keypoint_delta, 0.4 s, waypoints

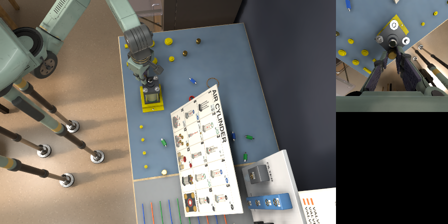R -72 937 468, 0 100 1, -56 1 -83, 20. Base. Camera 1938, 2 95 33, 100 -2 0

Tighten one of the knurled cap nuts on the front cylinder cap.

R500500501511501465490500531 B500500500
